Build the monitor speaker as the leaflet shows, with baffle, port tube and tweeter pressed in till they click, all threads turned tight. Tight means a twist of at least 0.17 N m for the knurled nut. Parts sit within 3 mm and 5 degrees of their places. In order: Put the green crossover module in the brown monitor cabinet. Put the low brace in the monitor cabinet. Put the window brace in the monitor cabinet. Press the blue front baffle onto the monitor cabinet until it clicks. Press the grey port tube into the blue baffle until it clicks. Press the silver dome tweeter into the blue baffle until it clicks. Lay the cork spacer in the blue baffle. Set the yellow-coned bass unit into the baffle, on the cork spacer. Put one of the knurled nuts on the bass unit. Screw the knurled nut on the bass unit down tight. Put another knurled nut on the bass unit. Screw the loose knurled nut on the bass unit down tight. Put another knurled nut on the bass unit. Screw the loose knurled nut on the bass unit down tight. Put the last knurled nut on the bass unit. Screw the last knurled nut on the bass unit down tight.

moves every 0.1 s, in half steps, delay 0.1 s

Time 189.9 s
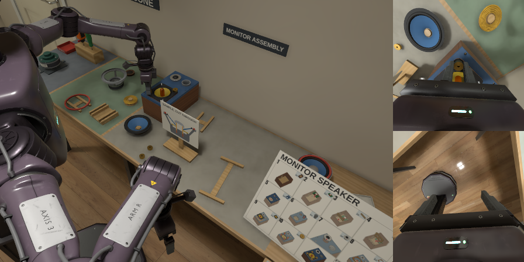C545 R478702341500600500546500411110e462608273 L445713522500600500505500600022e377621506

L498500498500616500500e508486500
L498500498500616500500
L498500498500618500500
L498500498500618500500
L498500498500618500500
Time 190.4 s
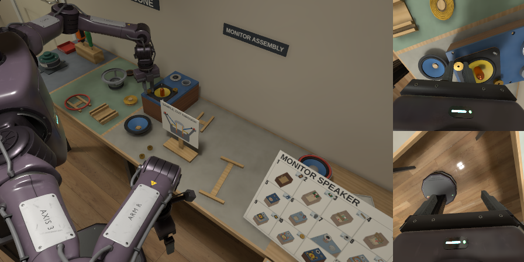C545 R478702340500600500546500411110e462608273 L445713522500600500592500539022e378618507

L498500498500616500500e510482500
L498500498500616498500
L498500498500618500500
L498500498500618500500
L498500498500616500500
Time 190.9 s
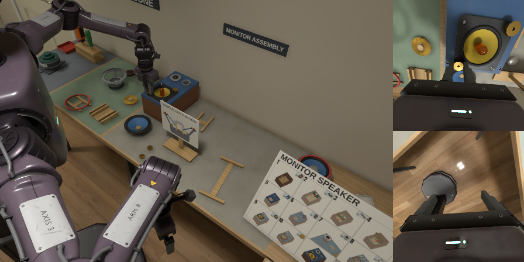C545 R478702341500600500546500411110e462609273 L445713522500600500575500434022e379614507

L498500498500616500500e512482497
L498500498500618500500
L498500498500618500500
L498500498500616500500
L498500498500616500510
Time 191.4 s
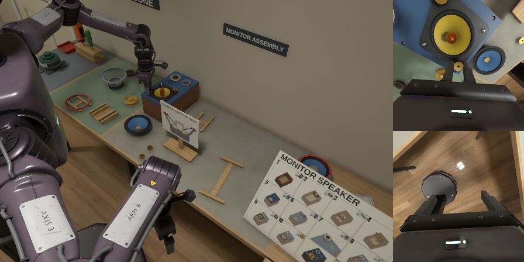C545 R478702341500600500546500411110e462609273 L445713522500600500473500404022e381609507

L498500498500618500500
L498500498500610500500e518480495
L498500498500568500500
hold
hold
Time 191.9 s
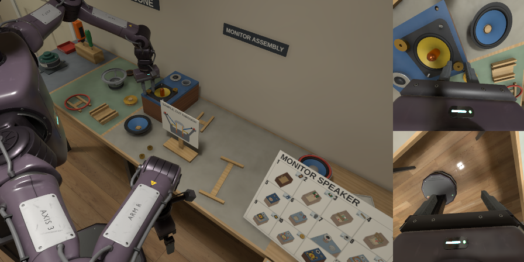C545 R478702341500600500546500411110e462608273 L445713522500600500409500458032e383605506

hold
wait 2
L500498498500452500500
L500498498500404500500
L498498500500388500500
L496498500500388500500
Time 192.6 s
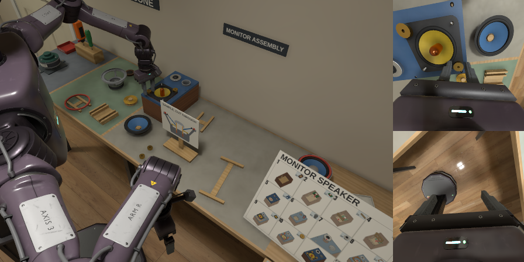C545 R478702341500600500546500411110e462608273 L446713521500600500430500428032e382607507

L496498500500388500500
L498498498500388500500
L500500498500386500500e502512498
L500500498500386500500
L498498498500388500500
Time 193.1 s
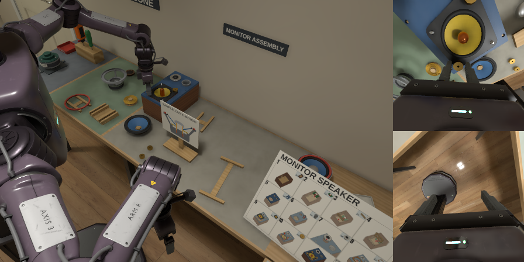C545 R478702341500600500546500411110e462609273 L445713522500600500530500405032e380611507

L496498500502388500500
L498498500502386500500
L498498498500388500500
L498500498500388500500e504510498
L498500498500386500500
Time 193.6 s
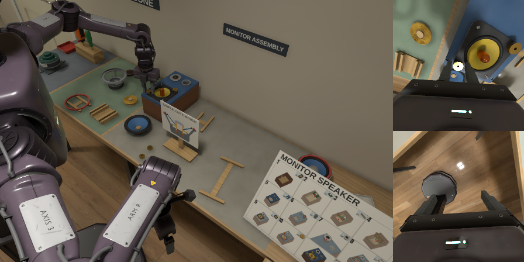C545 R478702341500600500546500411110e462609273 L445713522500600500598500482032e378616507

L498498498500386500500
L498498500500388500500
L498498498500388500500
L498498498500386500500
L498498498500386500500e504508498
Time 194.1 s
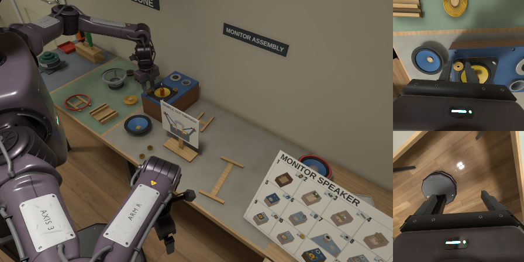C545 R478702341500600500546500411110e462608273 L445713522500600500562500578032e377619507

L498500498500388500500
L498500500500388500500
L498500498500386500500
L498498498500388500500
L498498498500388500481e504508498
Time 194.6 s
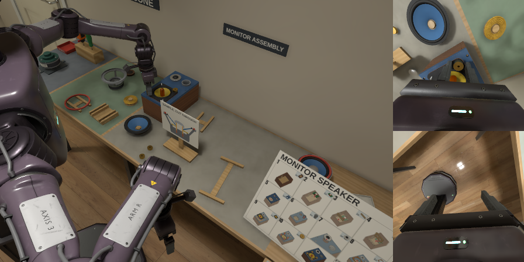C545 R478702341500600500546500411110e462608273 L445713522500600500460500591032e377623506

L498498498500388500500
L500496498500402500500
L498498498500484500500
L498498498500572498500
L500498500500610498500
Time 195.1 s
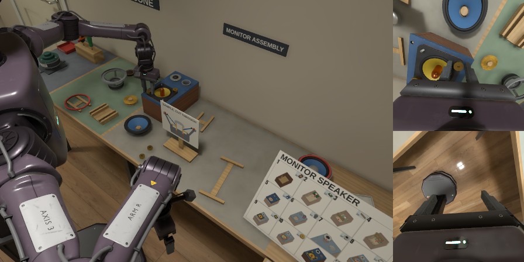C545 R478702341500600500546500411110e462609273 L445713522500600500408500538024e376625506

L500498500500616500500e512484501
L500498500500618500500
L500498498500618498500
L500498498500616498500
L500498498500616500500
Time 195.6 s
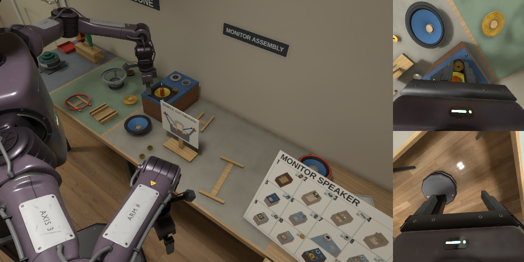C545 R478702341500600500546500411110e462609273 L445713522500600500491500600023e377621506

L500498498500618500500e508484500
L500498498500618500500
L500498498500616500500
L500498498500616500500
L500498498500618500500
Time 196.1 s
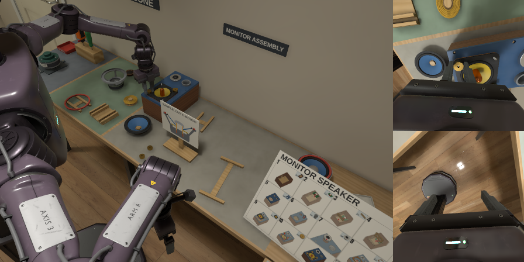C545 R478702341500600500546500411110e462609273 L445713522500600500586500551023e378618507

L500498498500618500500e512482499
L498498498500616500500
L498498498500616500500
L498498498500618500500
L498498498500618500500
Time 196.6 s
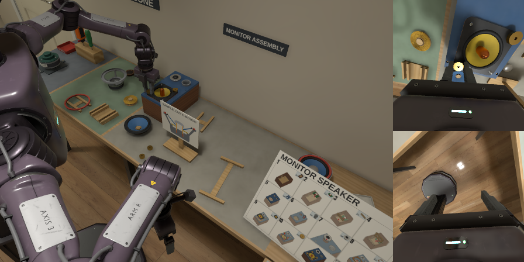C545 R478702341500600500546500411110e462609273 L445713522500600500584500445023e379614507

L498498498500616500500
L498498498500616500500e512484497
L498498498500618500500
L498498498500618500500
L498498498500616500500e516478497
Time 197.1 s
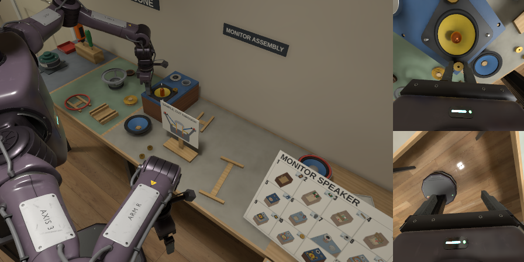C545 R478702341500600500546500411110e462608273 L445713522500600500487500401023e381610507

L498498498500616500510
L498498498500616500509
L498498498500600500500
L498498500500518500500
L498498500500430500500
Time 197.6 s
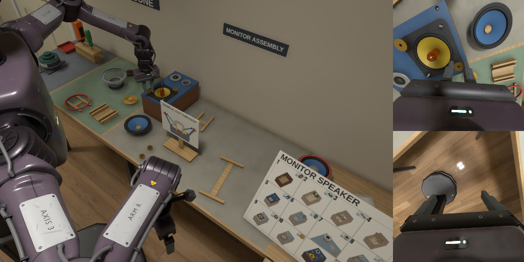C545 R478702341500600500546500411110e462608273 L445713522500600500407500464026e383605506

L496500498500392500500
L498498498500384500500
L498498500500382500500
L498500500500384500500
L498500498500384500500e500510498
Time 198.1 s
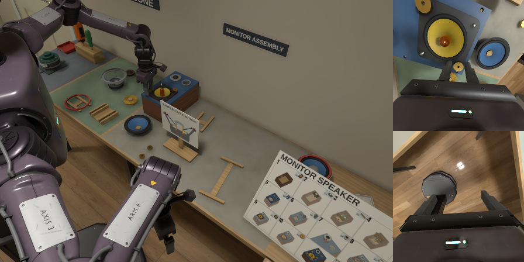C545 R478702341500600500546500411110e462608273 L445713522500600500471500404032e381610507

L498498498500382500500
L498496498500384500500
L496498500500384500500
L496500500500384500500
L498500498500384500500
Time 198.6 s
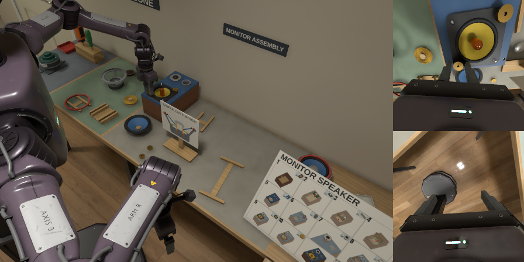C545 R478702341500600500546500411110e462609273 L445713522500600500573500432032e379614507

L498498498500384500500
L500498498500384500500e504510498
L498498498500384500500
L500498498500382500481
L498500500500384500500
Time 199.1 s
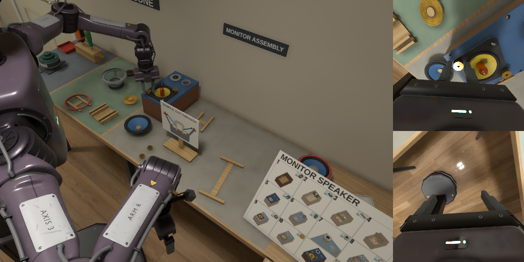C545 R478702341500600500546500411110e462609273 L445713522500600500593500536032e378617507

L498500498500392500500
L498498498500432500500
hold
hold
L498498498500500500500
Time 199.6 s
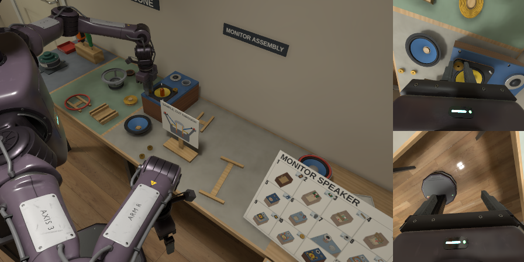C545 R478702341500600500546500411110e462609273 L445714522500600500544500590024e377620507

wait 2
L498498498500536500500
L498498498500572500500e508488500
L498498500500584500500
L498498500500584500500
L498498500500584500500
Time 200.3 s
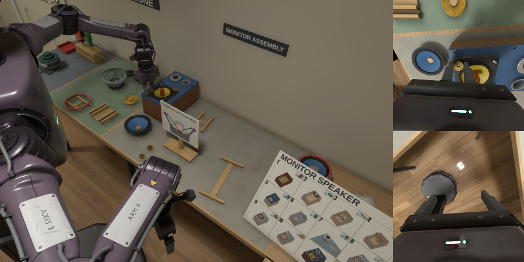C545 R478702341500600500546500411110e462608273 L445714522500600500578500563024e378618507

L498498500500584500500
L498498500500584500500
L498498500500584500500e510488500
L498498500500582500500
L498498500500582500500
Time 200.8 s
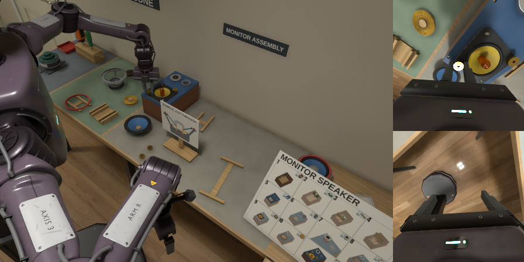C545 R478702340500600500546500411110e462609273 L445714521500600500599500488024e378616507

L500498500502584500500
L500498500502584500500
L500498500500584500500e512484497
L500498500500584500500
L500498500500586500500
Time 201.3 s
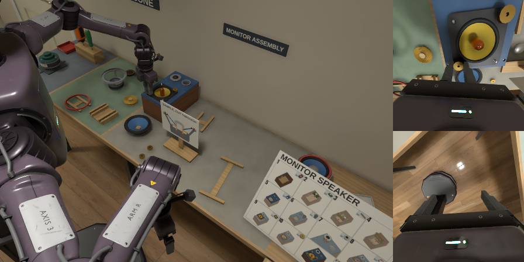C545 R478702341500600500546500411110e462609273 L445714522500600500561500421024e380613507

L500498500500582500500
L498498500500496500500
hold
hold
hold
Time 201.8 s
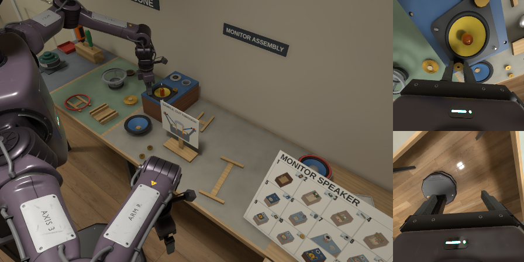C545 R478702341500600500546500411110e462609273 L446714522500600500533500406023e380612507

hold
L496498498500510500500
L496498498502520500500
L496498498502526498500
L498498498500526498500
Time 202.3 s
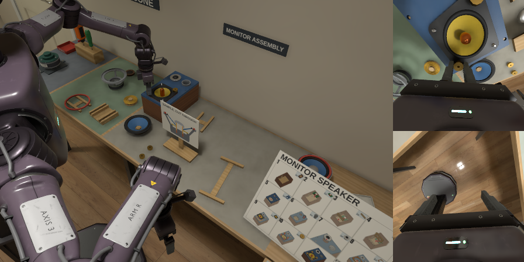C545 R478702341500600500546500411110e462609273 L445714522500600500524500403023e380612507

L498498498500516500500
hold
hold
L500498498500530500500
L500498498500562500500
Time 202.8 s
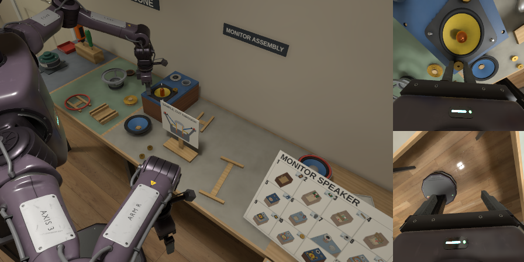C545 R478702341500600500546500411110e462609273 L445714522500600500511500401022e380611507

L498498498500574500500
L498498498500572500500e512486497
L498498498500484500500
hold
hold
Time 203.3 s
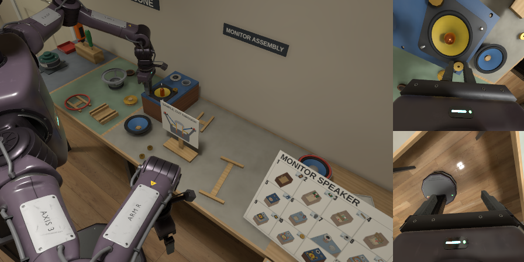C545 R478702341500600500546500411110e462609273 L445714522500600500483500401022e381610507

hold
hold
L498498498500508500500
L498498498500520500500
L498498498500528500500
L498498498500528500500
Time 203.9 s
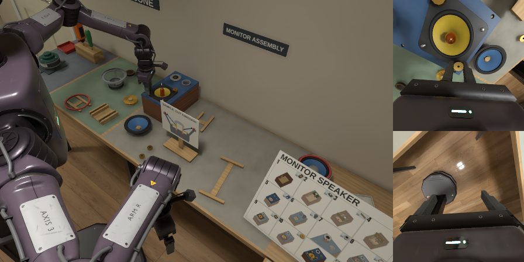C545 R478702341500600500546500411110e462609273 L445714522500600500478500402022e380610507

L498498498500518500500
hold
hold
L498498498500512500500
L498498498500522500500
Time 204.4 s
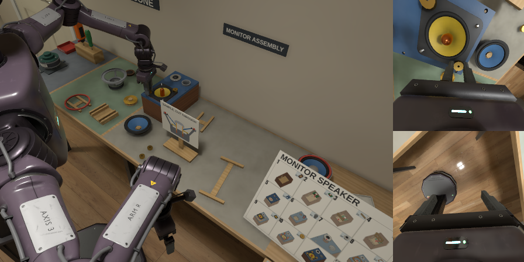C545 R478702341500600500546500411110e462609273 L445714522500600500467500406022e381609507

L498498498500526500500
L498498498500524500500
hold
hold
L500498498500514500500
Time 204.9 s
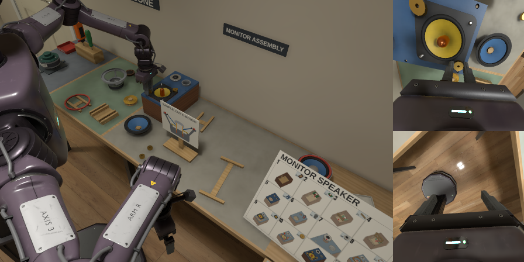C545 R478702341500600500546500411110e462609273 L445714522500600500453500412022e381609507

L500498498500522500500
L498498498500526498500
L498498498500524498500
L498498498500516500500
hold
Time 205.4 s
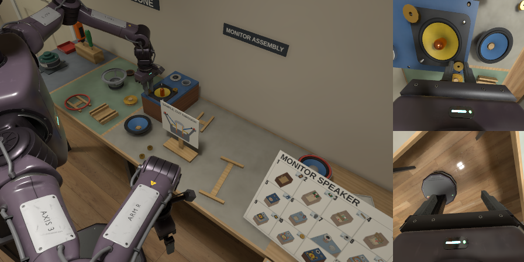C545 R478702341500600500546500411110e462609273 L445714522501600500440500420023e381608507

hold
L498498498500502500511
hold
hold
hold
hold
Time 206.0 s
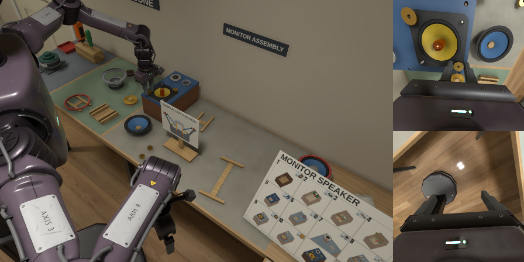C545 R478702341500600500546500411110e462609273 L445714522500600500438500421034e381608507

hold
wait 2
L496476498
L492454490502492500510
L477448467502470500500
L461456442500448500500
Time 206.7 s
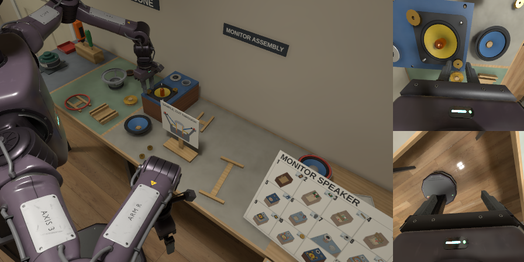C545 R478702341500600500546500411110e462609273 L445709521500600500440501420034e379606507

L451474428498434500500
L446492420498426500500
L452500418500422500500
L462500418500420500500
L478500419498420500500e498502498
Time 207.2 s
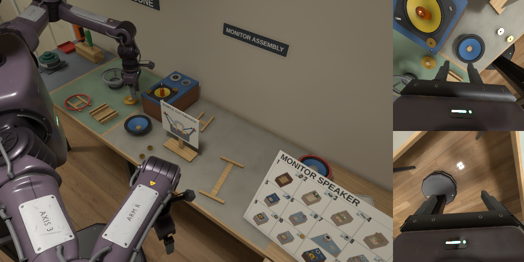C545 R478702341500600500546500411110e462609273 L432703502500600501498501400044e364607508

L492500420498420500500e522500499
L513498421500422500500
L527500423500422500500
L545500426500420500500
L557500427498420500500
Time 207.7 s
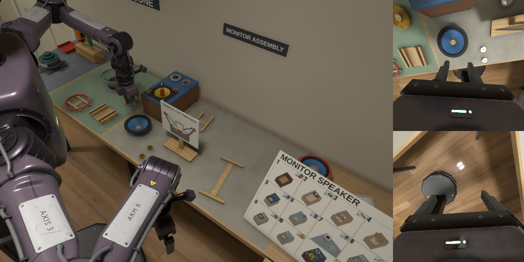C545 R478702341500600500546500411110e462609273 L433703480500600501567500426044e370608508

L563508429498422500500
L563524431500424500500e599510474
L550560446500440500500e585524470
L531594467500462498500e557546473
L511606485500482498500e535552478
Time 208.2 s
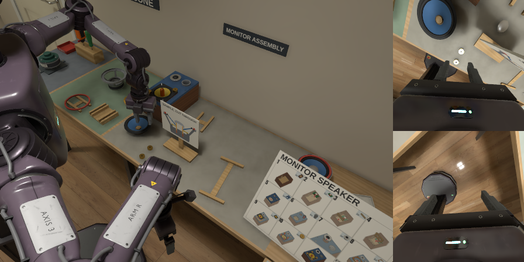C545 R478702340500600500546500411110e462609273 L449710461499600500599501486044e395613502

L500600500500494498500
L494576504
L494550502
L498524502
L498508502
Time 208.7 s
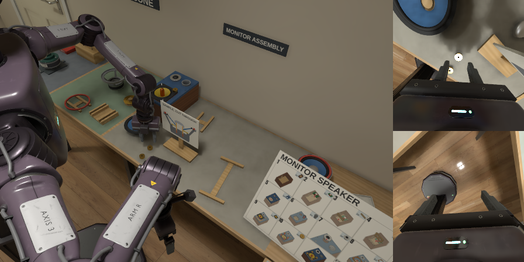C545 R478702340500600500546500411110e462609273 L451733459500600500600500494044e401625498

hold
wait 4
L498498502
hold
hold
hold
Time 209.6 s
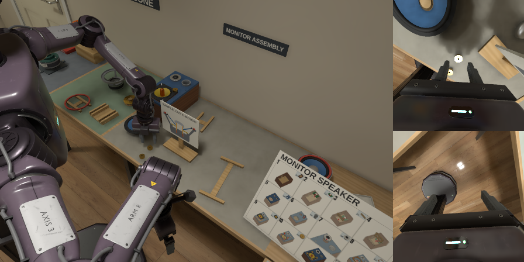C545 R478702340500600500546500411110e462609273 L451734460500600500600500494044e401625498

L496514502
L496530502
L496538500
L498536500
L498532502
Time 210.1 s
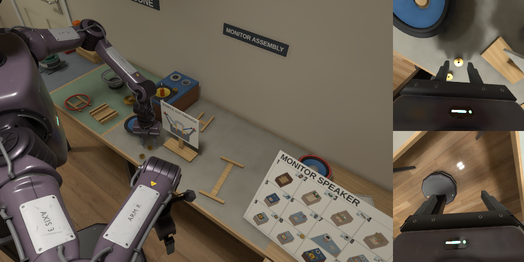C545 R478702340500600500546500411110e462609273 L451741460500600500600500494044e401628496

L498526502
L496514500
hold
L498498500
L498498500500500500469
hold
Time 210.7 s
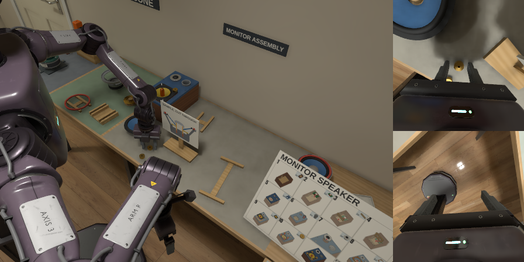C545 R478702340500600500546500411110e462609273 L450746460500600500600500494044e402631495

hold
hold
hold
hold
hold
hold
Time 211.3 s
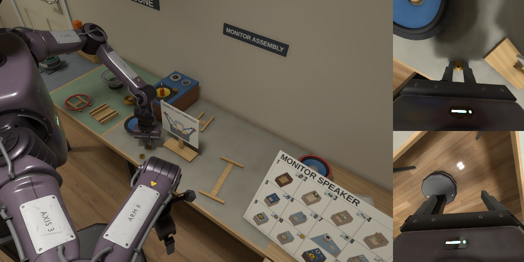C545 R478702340500600500546500411110e462609273 L451746460500600500600500494022e402631495

hold
hold
L498476500
L498450500
L498422500e493458516
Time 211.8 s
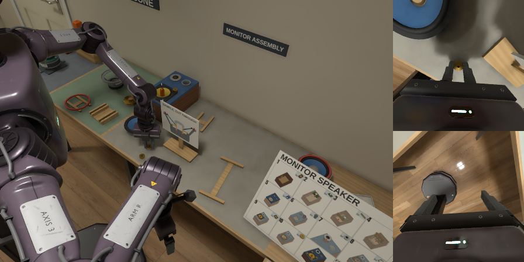C545 R478702340500600500546500411110e462609273 L451742460500600500600500494022e402630496

L498400500e491448518
L498386500e487442519
L496382502e485440517
L495382514
Re504500506 L491396532500498502500e473436515
